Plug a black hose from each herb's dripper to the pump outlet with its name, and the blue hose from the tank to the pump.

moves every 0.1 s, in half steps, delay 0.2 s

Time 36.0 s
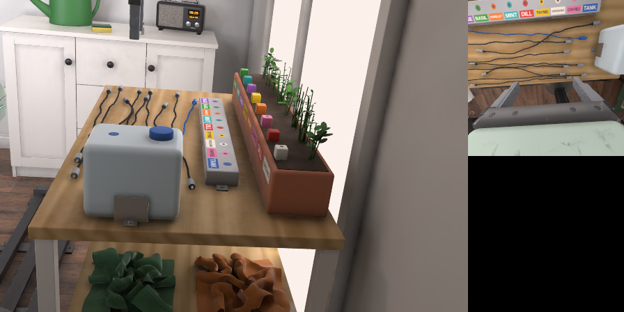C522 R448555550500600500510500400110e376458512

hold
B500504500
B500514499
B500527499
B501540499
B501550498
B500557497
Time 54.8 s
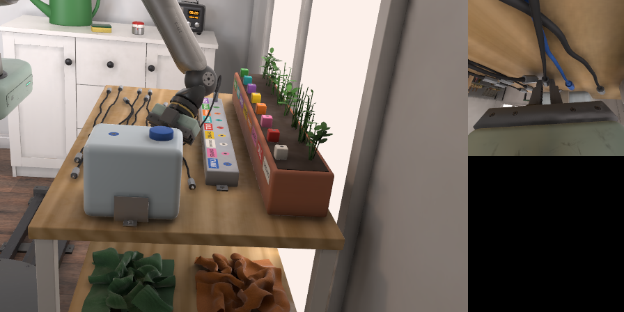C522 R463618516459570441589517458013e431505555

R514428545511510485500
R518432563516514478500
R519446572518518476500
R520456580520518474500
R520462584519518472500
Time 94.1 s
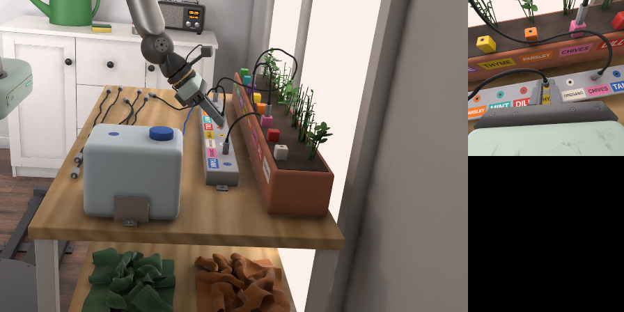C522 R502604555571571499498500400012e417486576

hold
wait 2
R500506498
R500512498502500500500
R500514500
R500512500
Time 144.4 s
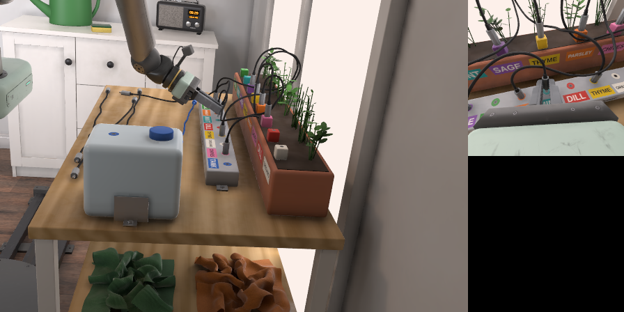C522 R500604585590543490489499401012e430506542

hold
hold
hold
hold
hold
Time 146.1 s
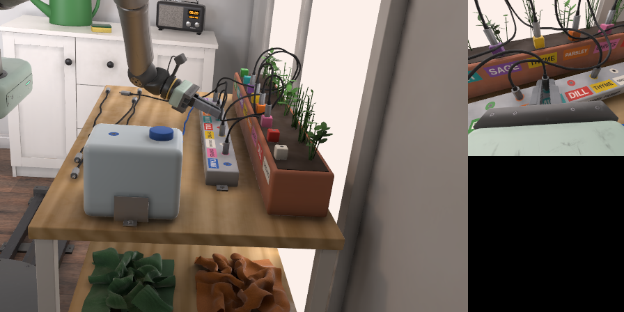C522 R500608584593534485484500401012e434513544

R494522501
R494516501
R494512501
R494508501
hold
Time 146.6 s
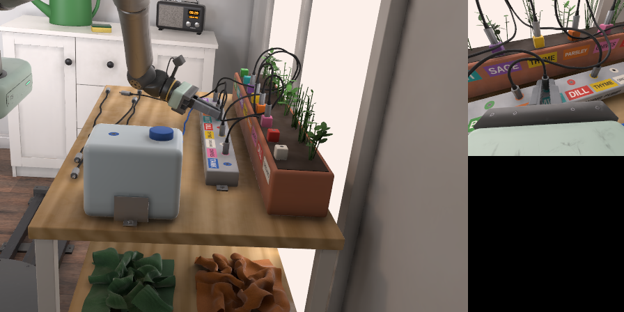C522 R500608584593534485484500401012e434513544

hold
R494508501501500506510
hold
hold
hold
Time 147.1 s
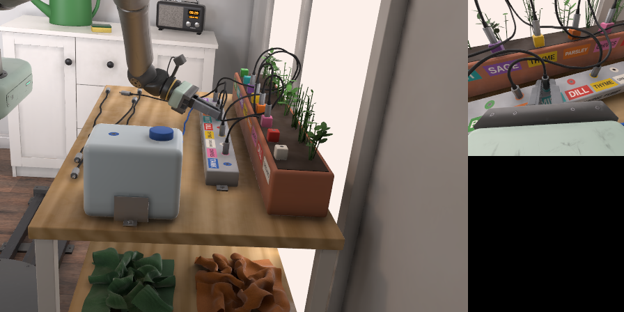C522 R499609585592536485484500401022e434513544

R502498500503500506500
R502498500503500512500
R502498498502500522500
R502498500503500530500
R504496500505500534500
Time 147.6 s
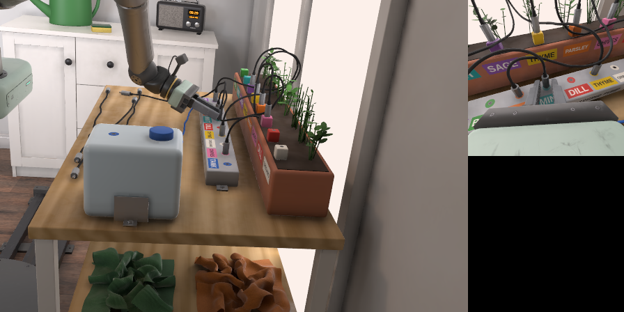C522 R500609584589543485484500401022e432509543

R504498500506500536500
R502498500505500532500
R502498500504500524500e485472508
R502500500503500514500
R502500500501500506500
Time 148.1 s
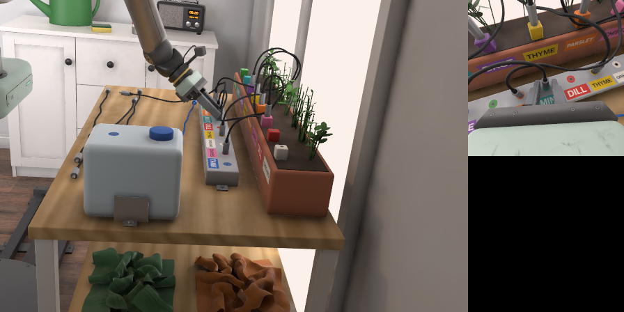C522 R500608584573567488484500401022e426499542

hold
R500500500
hold
R500500500500500500478
hold
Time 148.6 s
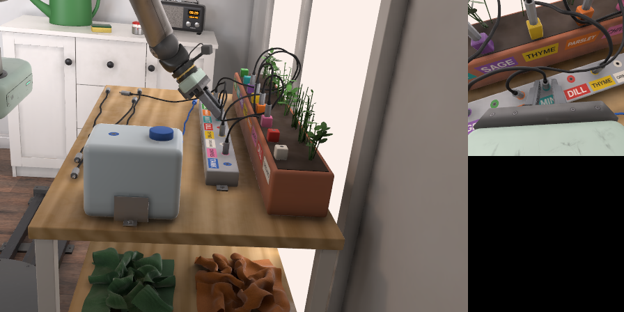C522 R501608584570571488484500401022e426498543

hold
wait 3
R498502500497500494500
R496504500497500488500
R496516500
R498528500500500502500
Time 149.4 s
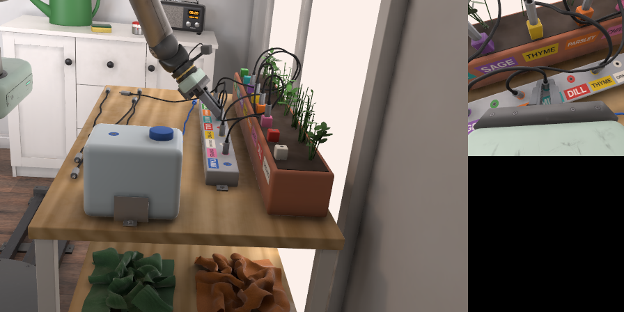C522 R501608584572568487484499401012e427499543

R498540500501500508500
R498548500501500512500
R498548500
R498552500503500514500
R498542500503500512500
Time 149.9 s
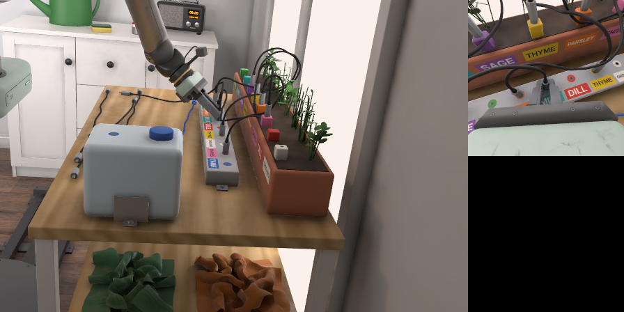C522 R500609584575565487483499401012e428501543

R498528500501498510500
R498514500501498508500
R498504500501498506500
R498500500500500504500
R498498500500500502500
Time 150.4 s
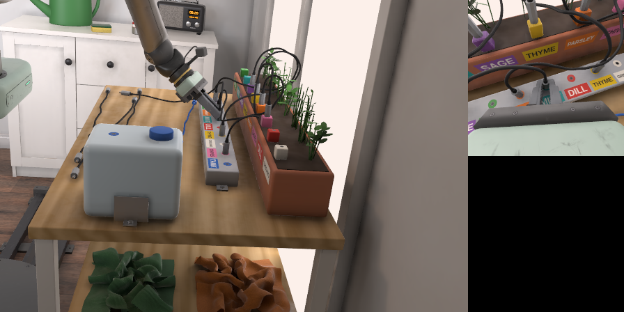C522 R500609584574565487484499401012e427501543

hold
hold
R498498500500500500510
hold
hold
hold
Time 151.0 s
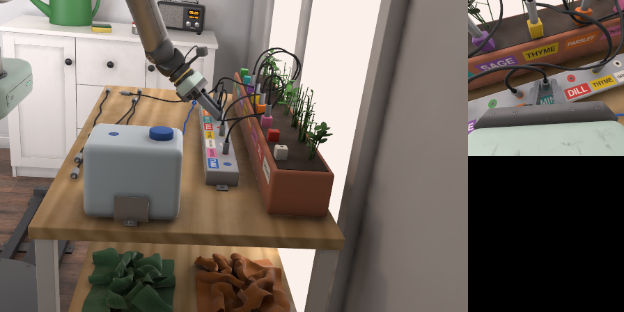C522 R500609584574566487484499401022e427500543

R494494503
R482484504
R464466504500500504500
R446450501501500510500
R438440498504500520500
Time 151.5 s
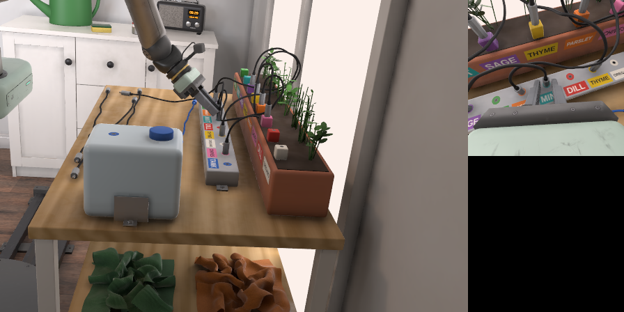C522 R496605585573567487484499401022e424496543

R439442492505502530500
R442452504507502533500
R442466526508502535500
R444482546508502537500
R450498561508502537500
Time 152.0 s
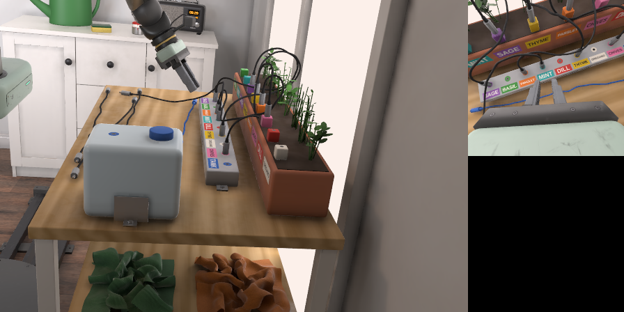C522 R479591587554584490483500402022e407477545

R454508567508502537500e527524493
R454512567508502537500e537536490
R454510565508502537500e540540494
R454510567508500535500e542542500
R454510567508500535500e545544506
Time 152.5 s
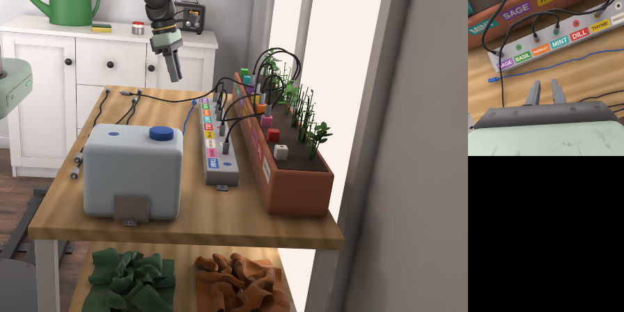C522 R466592604522598496480501402022e413482545

R456510567508502535500e545548510
R456510567508502535500e544552514
R456510567508502535500e542554518
R454508565508502535500e542554522
R454508565508502535500
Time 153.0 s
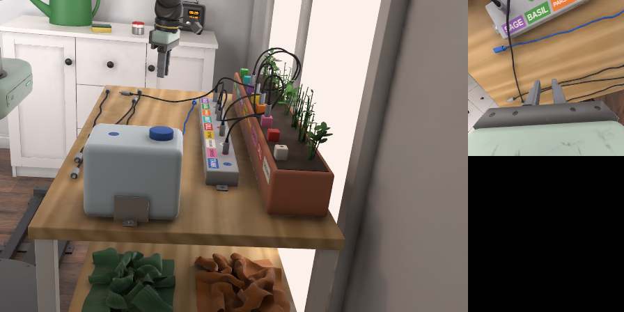C522 R454595623489599504479501402022e425496548

R456510565508502535500
R456510567508502535500
R456512565508502535500e533570533
R456516563508502535500
R459528556508502535500
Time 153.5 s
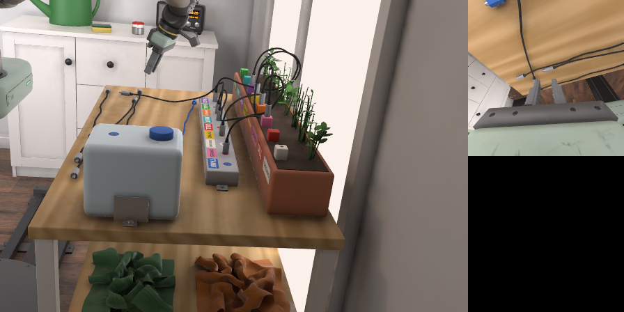C522 R441598642453588512477500403022e435512557

R462544546508502535500
R471556531507502531500
R480556518506502521500
R489544507503502512500e511552507
R494528503
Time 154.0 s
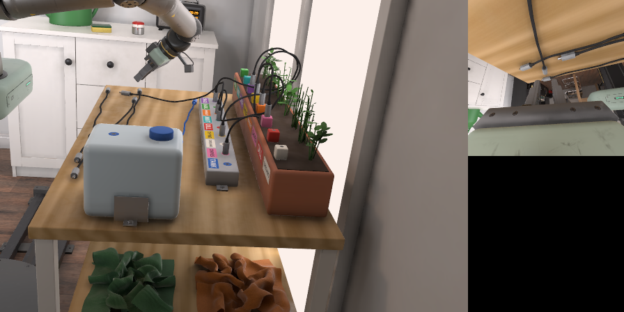C522 R433610652432571517475500403022e441532564

R498516500
R498506500
hold
hold
hold
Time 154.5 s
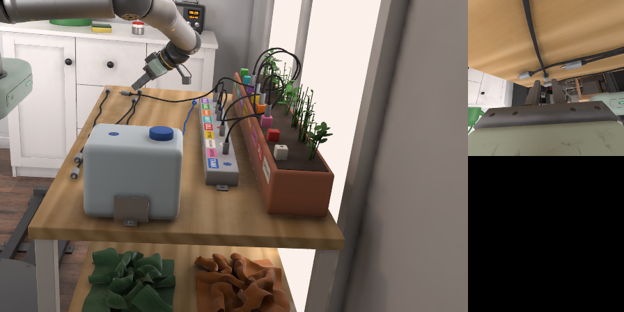C522 R432613652431571518475500403022e442536564

hold
R488506503500498500500
R475512507
R465518508500498500500
R465522508
R477524506
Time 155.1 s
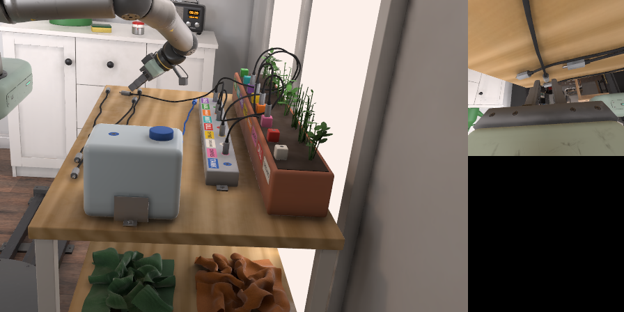C522 R427615653431571517476500403022e442537565

R486520503
R496512500
hold
hold
R500500500
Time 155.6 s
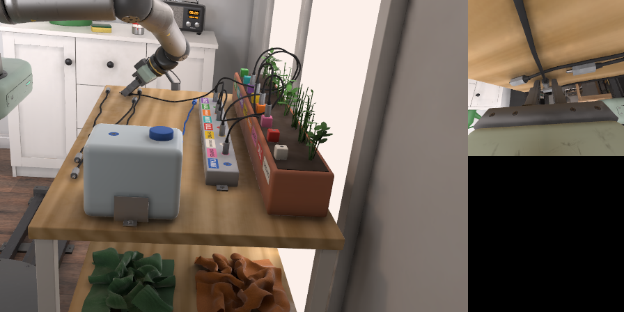C522 R424619654431571517476500403022e442538566

R500500500500500500477
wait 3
R500498500
R504482500e499494494
R512464497502498498500e499484490
R525442491501496488500e493452489
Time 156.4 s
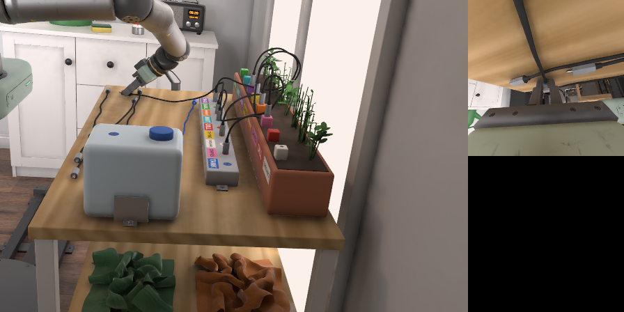C522 R424619654431571517476500403012e442538566

R537428488500494480500e487430487
R549428483501492472500e483424486
R560438478501490468500e480428484
R566444473503490466500
R568452473502490464500
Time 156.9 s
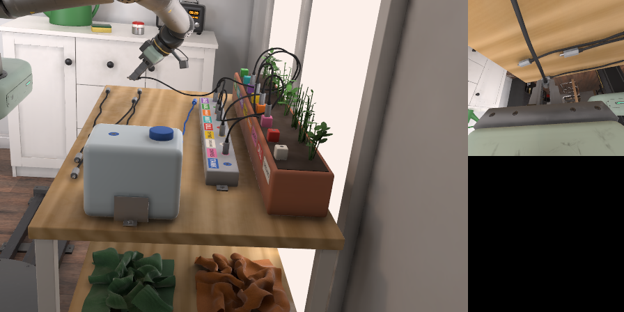C522 R434602650444581514482505402012e438521562

R569456471500490464500
R569456471500490464500e476448480
R569456469502490464500
R569456469502490464500
R567454471500490464500
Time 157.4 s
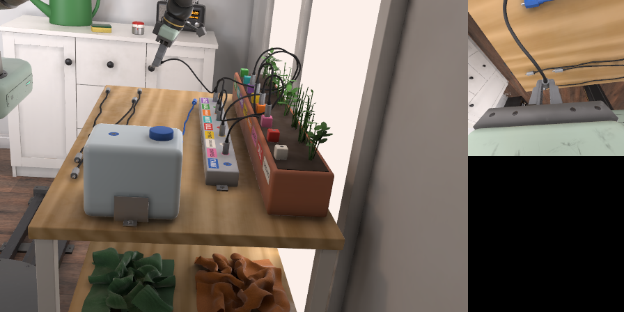C522 R452589643473596511494510401012e432505557

R567456471501490466500
R567456471503490466500e476466476
R567458471502492464500e475468474
R568462473502490464500e476470480
R572468477502490464500e481476486
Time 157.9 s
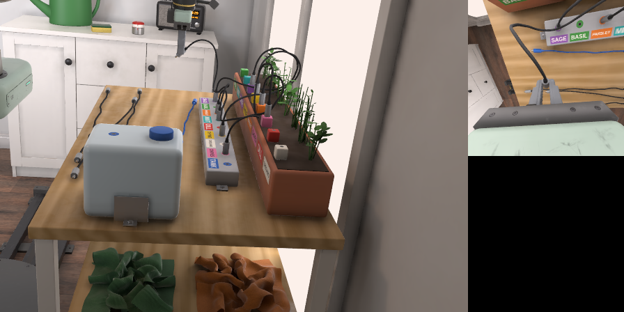C522 R471577634505599512507512401012e424494551

R577478482500490464500e487486491
R579486488502490464500
R580496494502490464500
R580504496502492464500
R581510504502492464500e509510511
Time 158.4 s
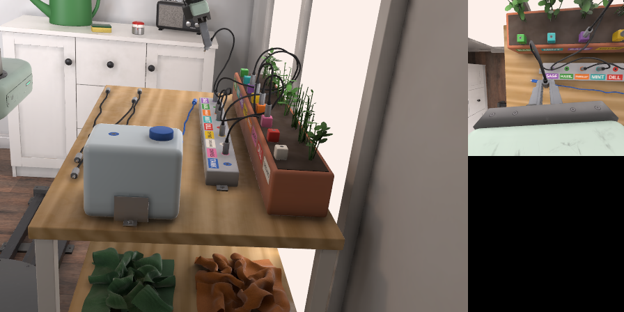C522 R492571629536592515520508402012e421490549

R579514506502490464500
R573526505503490466500
R561534508501492472500
R545542508500496480500
R529544507501498490500
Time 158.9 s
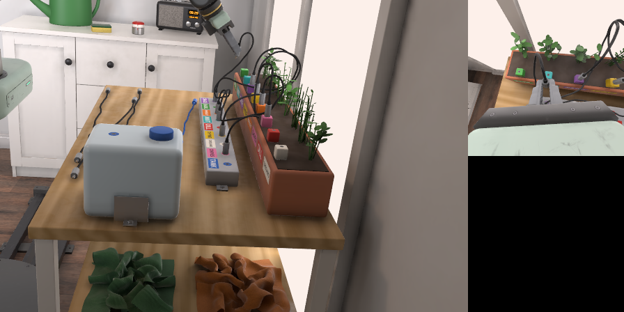C522 R513575630562575521531501405012e425494554

R517534506502498496500
R510520503
R504510502
Re504506498
hold
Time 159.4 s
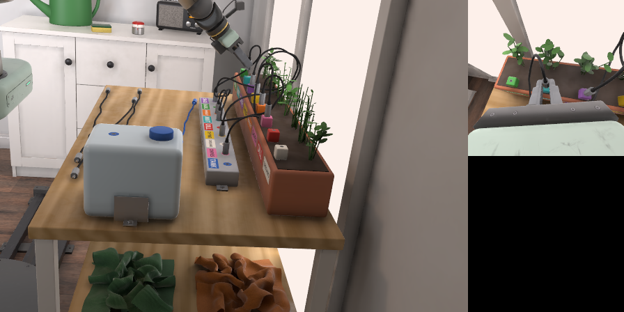C522 R519583631567571523533500405012e428500557

hold
hold
R500504500
R500508502500500498500
R500512502
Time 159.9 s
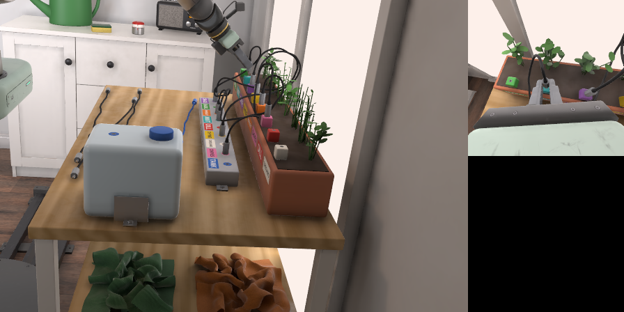C522 R519584631567571523533500405012e429500556

R500512500
R500514500
R500516500
R498524500498500502500
R498534500497500506500
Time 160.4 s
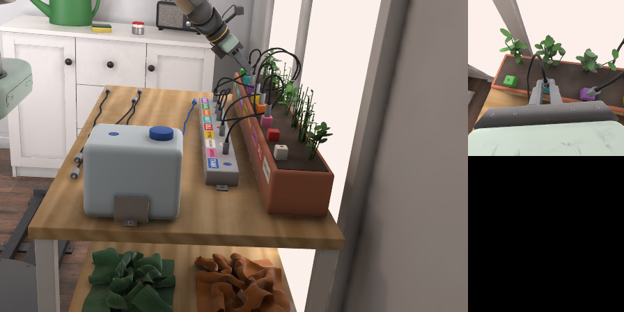C522 R519586631568569523533499405012e430501557

R500540500497500508500
R500548500499500510500
R500554500499500510500
R498548500497500510500
R498538500497500508500
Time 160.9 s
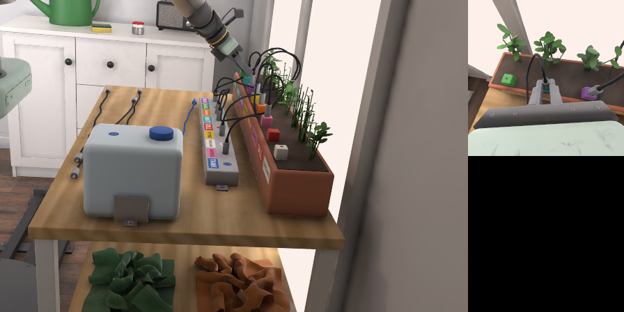C522 R519588631568570523532499405012e430503557

R498524500499500506500
R498512500498500504500
R498502500500500502500e502502496
R498498500e501502494
R500496500500500500500
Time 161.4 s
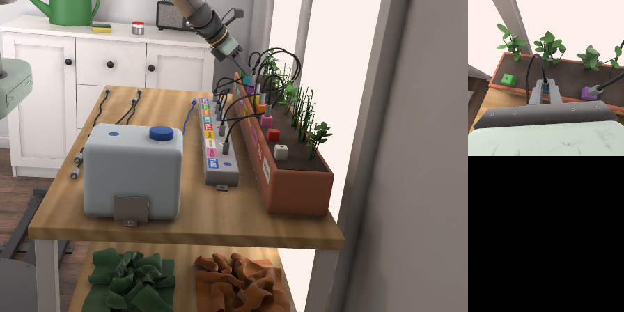C522 R519588631568570522532499405012e430502557

hold
hold
R498496500500500500510
hold
hold
hold
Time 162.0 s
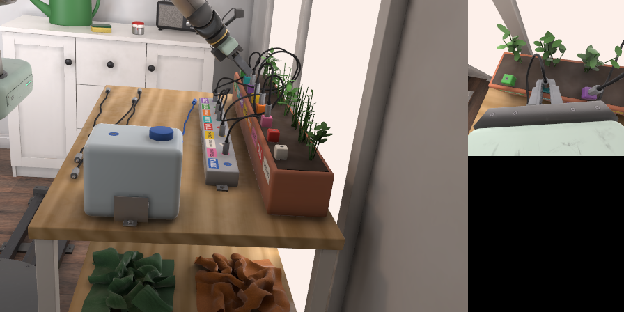C522 R519587631568570523532499405022e430502556

R498500500
R488488497
R475476492
R450462487496498502500
R428458487491494507500
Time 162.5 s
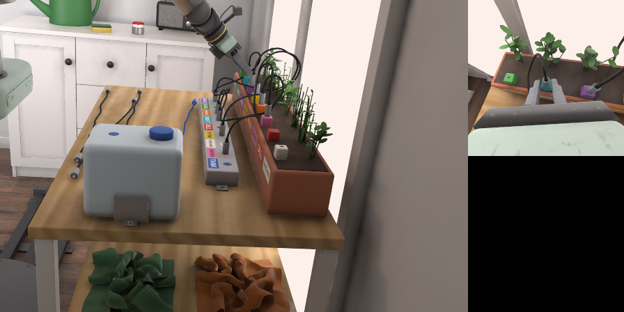C522 R516585631568570523532499405022e428499555

R415462490483488512500
R413474491477484516500e459452490
R414484482474482519500e466462483
R417492470474482519500e470468479
R429502451474482521500e473478471
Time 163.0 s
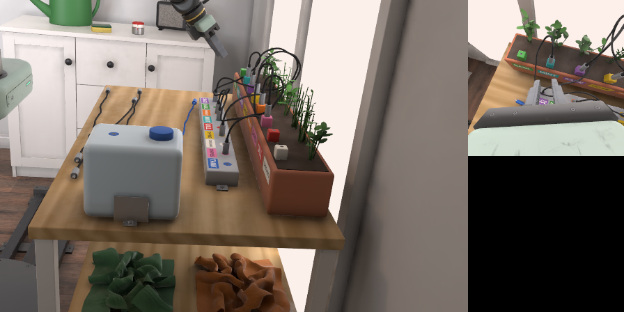C522 R494576627557580517544488411022e416484552

R441510435472482521500e478486464
R451516427472482521500e484494461
R456520422474482519500e488498461
R460522420474480519500
R460522420472480521500
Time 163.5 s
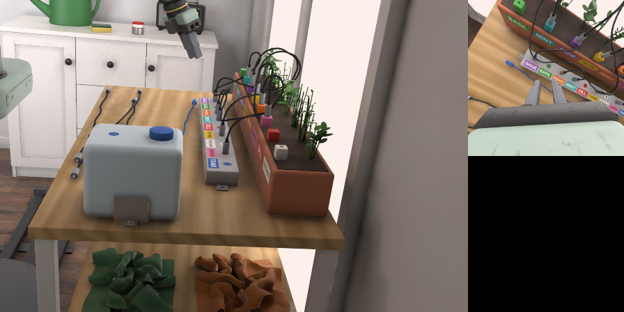C522 R478579610540592504561477424022e410480543

R458522420472482521500
R460520422474482519500
R460520422474482519500e492502477
R462520421474484519500e494502479
R460520422474484519500e494500482
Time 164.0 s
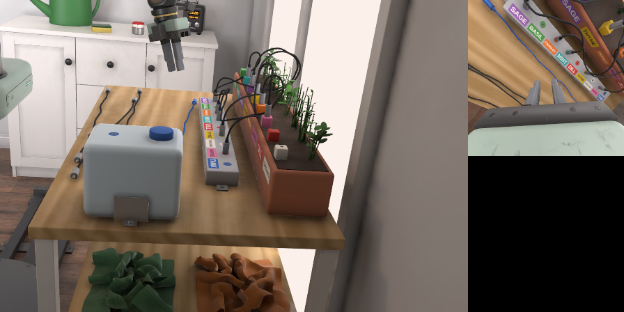C522 R467584588523596486578473443022e407480536

R460520422474482519500e495500486
R460520422472482519500e495500488
R460520422472482519500
R462518423474482519500
R462520421474482519500
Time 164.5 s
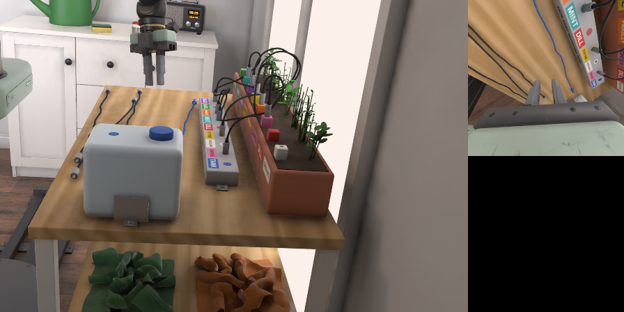C522 R455590567510593465590476464022e405479532

R460520422474482519500e501504492
R460520424474482519500e503508490
R462522423474482519500e509510493
R464528425474482519500e518516494
R469544433474482517500e534534497
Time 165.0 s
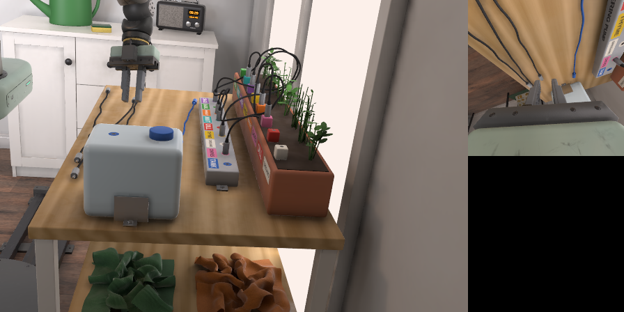C522 R445595545502583444598487486022e405481530

R476558444474482517500e550550497
R486560463481488512500e552556499
R494556479489494507500e546552499
R497540488
R500524496
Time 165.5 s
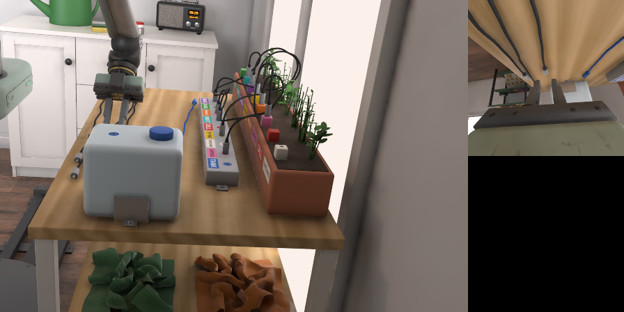C522 R439610532500571429600499500022e417493529

R500510500500500500500
hold
hold
hold
hold
R501506486
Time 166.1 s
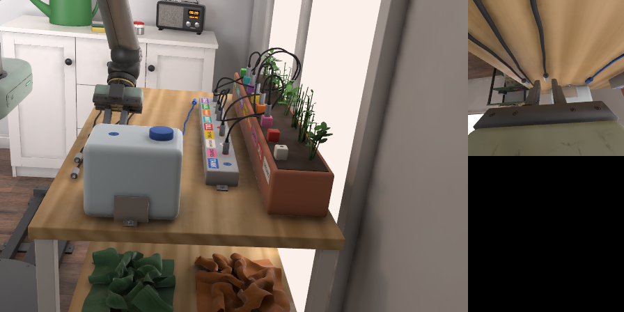C522 R439613532500570429600500500022e419496529

R501512472502498500500
R502518462
R500522464
R499524474
R501520486e507520485
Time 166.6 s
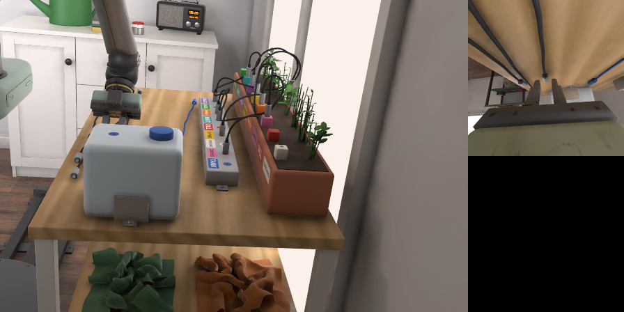C522 R439617525501571430600500501022e418497525

R501512494
hold
hold
R500500500500500502477
hold
hold
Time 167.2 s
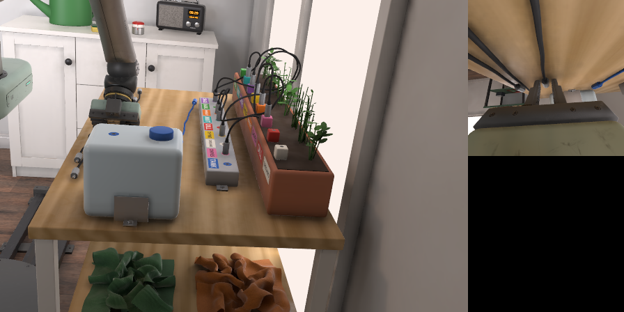C522 R439619523501571430600500501017e419500523

hold
R500496502
R501482506
R501464510502500498500
R506450520509508491500
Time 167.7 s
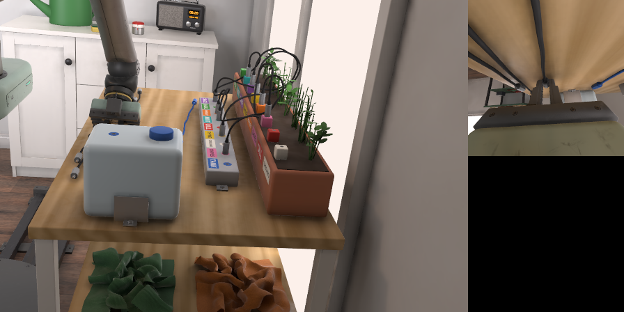C522 R439618523500571430600500501012e418498523

R513444529517516484500
R521450534520520482500e453454495
R528462535522520480500
R534474537524522480500
R536480539524522480500
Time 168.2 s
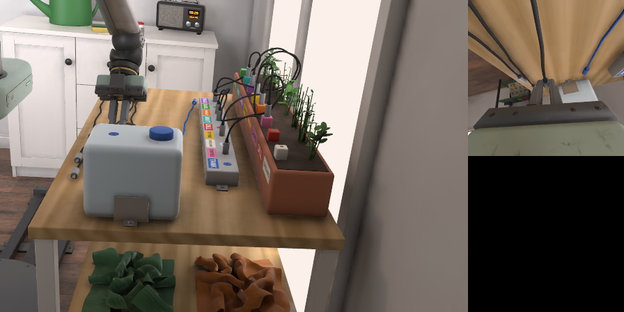C522 R444605531502580441598487486012e407486524

R538486538522522480500
R536488541522520480500
R536488541524520478500e489496489
R536488539524522478500
R536488537524522480500
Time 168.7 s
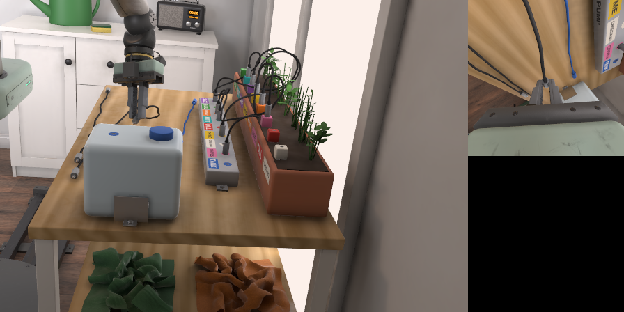C522 R454600542509590458589474463012e403483522

R536488539522520480500
R536488539522520478500
R536488539524520478500
R536488537524522480500
R534488537524522480500e498500496
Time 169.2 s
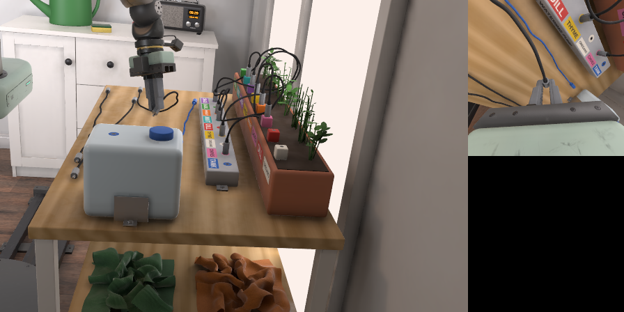C522 R464597552521594475573468440012e401481522

R534490539522520480500e498500496
R532490537522520480500e500500502
R534490537524520478500e501498506
R534490535524522478500e503498508
R535492533522522480500e507502507
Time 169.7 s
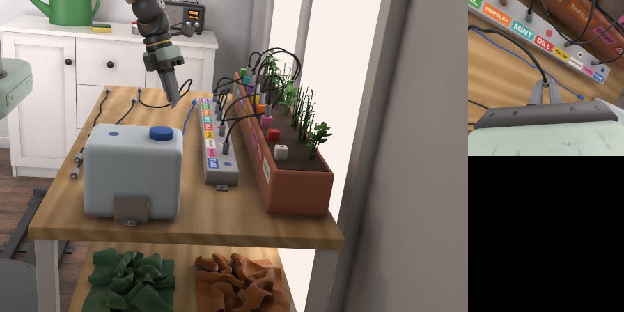C522 R473594562537592490552470420012e401481522

R541496530522520480500e512508503
R545502524524520480500e518516494
R546504516524522478500e521526486
R547508509524522478500e524538474
R549512503524522478500e526552461
